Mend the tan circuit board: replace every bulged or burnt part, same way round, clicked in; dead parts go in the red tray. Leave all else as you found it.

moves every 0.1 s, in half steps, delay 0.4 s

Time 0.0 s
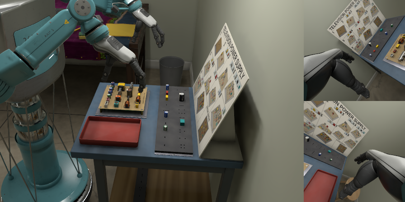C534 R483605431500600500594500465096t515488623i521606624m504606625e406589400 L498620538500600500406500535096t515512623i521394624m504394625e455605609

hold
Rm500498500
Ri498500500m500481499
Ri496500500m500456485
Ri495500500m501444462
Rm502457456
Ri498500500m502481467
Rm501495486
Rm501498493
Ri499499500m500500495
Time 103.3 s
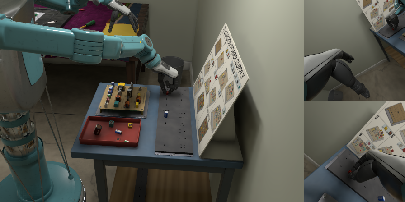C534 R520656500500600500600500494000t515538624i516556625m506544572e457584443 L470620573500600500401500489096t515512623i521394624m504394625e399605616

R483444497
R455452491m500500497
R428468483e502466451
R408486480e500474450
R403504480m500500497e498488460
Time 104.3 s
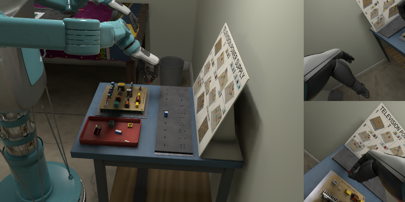C534 R499641496501600500600499494000t515538624i516556625m507544565e458571429 L470620573500600500401500489096t515512623i521394624m504394625e399605616

R500510500499502501500
hold
hold
hold
R500500500
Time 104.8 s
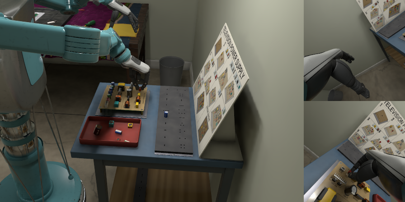C534 R492648495500600500600500494000t515538624i516556625m507545563e457575427 L470620573500600500401500489096t515512623i521394624m504394625e399605616

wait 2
R500506500500504500500
R499510499500510500500
R499510499
R500508500
R500506500
R500504500
hold
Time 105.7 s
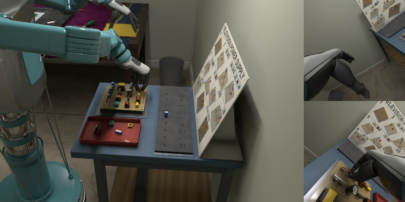C534 R492650495500600500600500490000t515538624i516556625m507545563e457577428 L470620573500600500401500489096t515512623i521394624m504394625e399605616

R497502500
R494502500
hold
R500502500
R503502500
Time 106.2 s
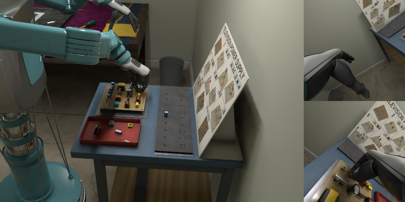C534 R492651495500600500599500489000t515538624i516556625m507545563e457577429 L469620573500600500401500489096t515512623i521394624m504394625e399605616

hold
hold
hold
R500504500t502514495i503485495m500500501
R500506500t503523490i504477490
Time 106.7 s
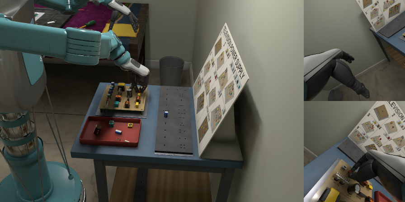C534 R492651494500600500599500489000t515538624i516557625m507545563e457578429 L470620573500600500401500489096t515512623i521394624m504394625e399605616

R500512500t503525488i505476488e500500503
R500518500t503526489i504476488m500500499
R499518499t504525489
R499520499
R499518499501500501500
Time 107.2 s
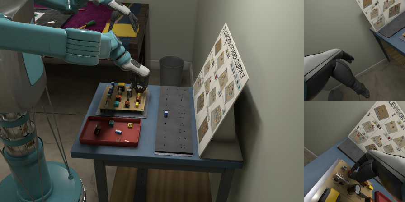C534 R492651495500600500599500489000t515539624i517556625m507545564e457578429 L469620573500600500401500489096t515512623i521394624m504394625e399605616

R499518499
hold
hold
R499510499
R499504499t503520492i504482492
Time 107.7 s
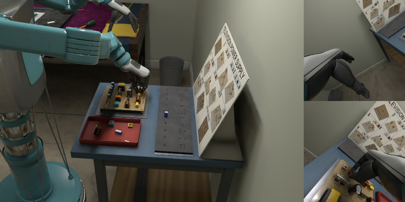C534 R492652495501600500599499489000t514539624i516555624m507545563e457578429 L469620572500600500401500489096t515512623i521394624m504394625e399605616

R499502499t501507498i501494498
R499500499t500499500i500501500
R501498499t500499500i500501500
R501496499t500498500i500501500
Rt500498500i500501500
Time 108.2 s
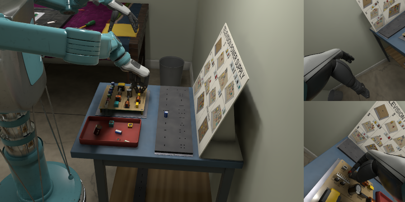C534 R492652495500600501599500489000t514538624i516555625m507545563e457578429 L470620573500600500401500489096t515512623i521394624m504394625e399605616

hold
hold
hold
R500482500t500499500m500499503
R497464500500502500500t500497500i499503500m500498504
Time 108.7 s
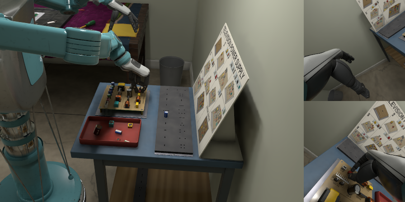C534 R492651494500600500599500489001t514535624i516558625m507545563e457577429 L470620573500600500401500489096t515512623i521394624m504394625e399605616

R482454498500510500500t501497500m500499507
R459456495500518500500m500500504e501472504
R432472490500532500500i500502500m500500503e503484514
R413492487499542501500m499500502e502504523
R407504487499544501500e502520528
R414504488499540501500m500500502e502510534
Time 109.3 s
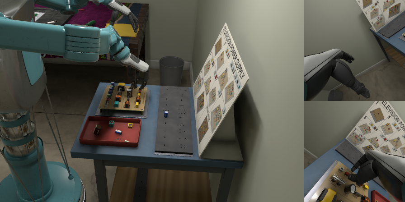C534 R491645494500600501599500486004t514533624i516560625m507543567e457574428 L470620573500600500401500489096t515512623i521394624m504394625e399605616

R432504490499532501500m500500502e502496534
R453502492499522501500m500500502e499498528
R475506497499512501500m500500502e500502514
R490508498m500500502
hold
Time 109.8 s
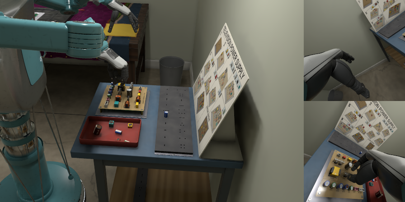C534 R470642491500600501589500454006t515532624i516562625m506543571e458574433 L470620573500600500401500489096t515512623i521394624m504394625e399605616

R500502500
hold
hold
hold
R501510501
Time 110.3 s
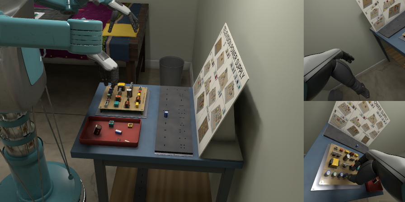C534 R464643490500600500584500445006t515532624i516562625m506543574e458574437 L470620573500600500401500489096t515512623i521394624m504394625e399605616

R500518503
R499528501
R500532500
R500528500
R500520500t500502500i500499500
R500514500t500504500i500497500
R500508500t500504500
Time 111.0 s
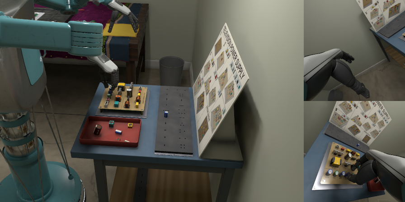C534 R463646490500600500584500445006t515532624i516562625m506543574e458576437 L470620573500600500401500489096t515512623i521394624m504394625e399605616

R500504500t500504500i500496500
Rt500499500i500496500
Rt500502499i500499499
Rt501506498i501496498m500500498
Rt501511497i501493497m500500497
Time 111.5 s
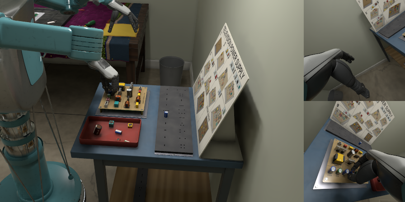C534 R463651490500600500584500445003t515534624i516560625m506543574e458580438 L470620573500600500401500489096t515512623i521394624m504394625e399605616

R500498500t501510497
R500494500m500500497
R500490500m500500497
R500488500m500500497
R500482500t500508498m500500497
R500470500
R499460487m500500497e502470487
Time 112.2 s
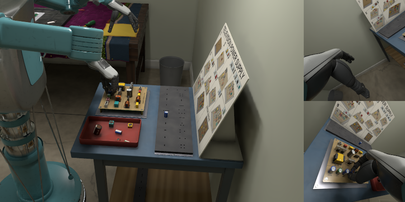C534 R464651490500600500584500445000t515536624i516559625m506543571e458580438 L470620573500600500401500489096t515512623i521394624m504394625e399605616

R498458469e502448473
R493468443t501508498m500500497e500446453
R489484419500502500500e494462428
R488496404
R488500401m500501498
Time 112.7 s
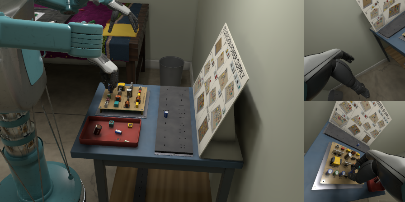C534 R463645489500600500584500445000t515536624i516559625m507544567e458575436 L470620573500600500401500489096t515512623i521394624m504394625e399605616

R488500401
R488500401e463486400
R489512413e461502413
R491534436e469524439
R494546462e482532467
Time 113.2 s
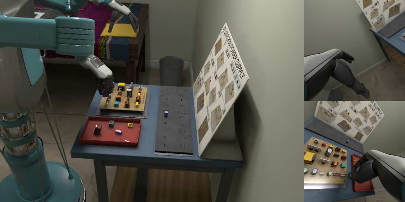C534 R461640469500600501583500445001t515536624i516559625m507544564e455567417 L470620573500600500401500489096t515512623i521394624m504394625e399605616

R499544484
R500532497
hold
hold
R500500500
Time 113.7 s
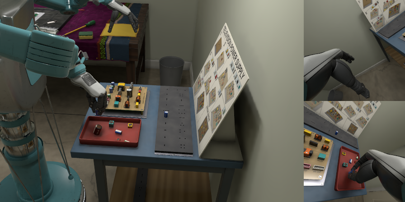C534 R458646449500600500583500445001t515536624i516559625m507545563e447570397 L470620572500600500401500489096t515512623i521394624m504394625e399605616

hold
R500502500
R500514500
R500526500
R500524500
R500518500t501506498i501495498
R500512500t500502499i500498499
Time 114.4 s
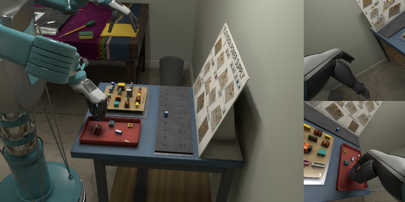C534 R458650449500600500583500445001t515536624i516559625m507545563e447573398 L470620573500600500401500489096t515512623i521394624m504394625e399605616

R500508500t500499500i500501500
Rt500498500i500501500
Rt500498500i500502500
Rt500498500i500502500
Rt500493500i500505500m500500502
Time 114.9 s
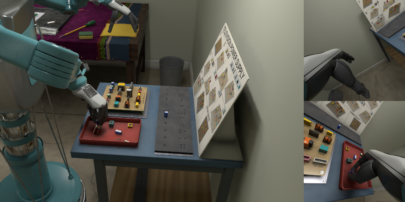C534 R458655449500600500583500445001t515536624i516560625m507545563e448576399 L470620573500600500401500489096t515512623i521394624m504394625e399605616

hold
Rm500499507
R500490500m500500506
R500472500i499501501m500499504
R507456502m500500502e497470494
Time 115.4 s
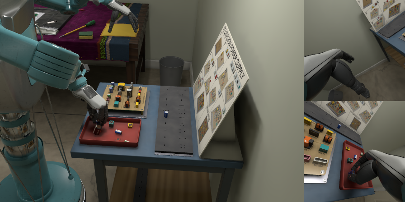C534 R458656449500600500583500445007t515532624i516563625m507545563e448576399 L470620573500600500401500489096t515512623i521394624m504394625e399605616

R518444505m500500502e497458494
R542450509t500504500i500496500m499500505e499460499
R572472517i501495499m499500504e505474511
R593490522t500502500i500497499e512486524
R598498525t500501499i500497499m500500501e515494527
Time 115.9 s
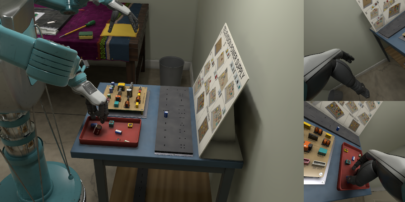C534 R459651449500600500583500445013t515527624i515567626m507544570e447573398 L470620573500600500401500489096t515512623i521394624m504394625e399605616

R600498523t501505499i501494499m500500499e516496531
R600500523t500501500i500500501m500500501e518500536
R600500523t500504499i500498499m500500499e518504539
R600500523t500498501i499503501m500500501e519506546
R597500523e519508548
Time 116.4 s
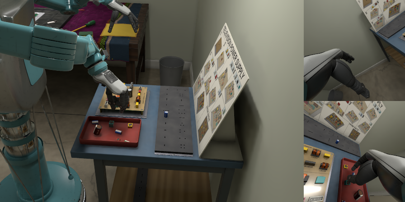C534 R478644453500600500583500445008t515530624i515563625m506543574e449567401 L470620573500600500401500489096t515512623i521394624m504394625e399605616

R594502523e519512554
R579502519i500501500
R558500514
R534504509
R514506503
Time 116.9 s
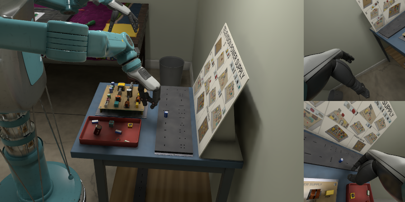C534 R504644460499600500583501445006t515532624i515562625m506543574e454567412 L470620573500600500401500489096t515512623i521394624m504394625e399605616

R503506500
hold
hold
R500502500
hold
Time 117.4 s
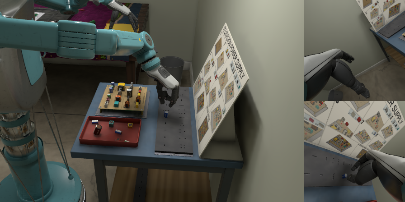C534 R517644463500600500583500445007t515531625i516562625m506544575e456570421 L470620573500600500401500489096t515512623i521394624m504394625e399605616

hold
hold
R500514500
R500530500
R499538499
R500536500
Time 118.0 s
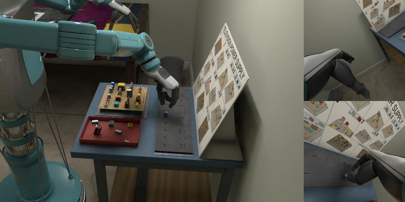C534 R517645463500600500583500445007t515531625i516562625m506544575e456570420 L470620573500600500401500489096t515512623i521394624m504394625e399605616

R500530500
R500522500t500504500i500497500
R500512500t500506500i500495500
R500506500
Rt500505500i501495500
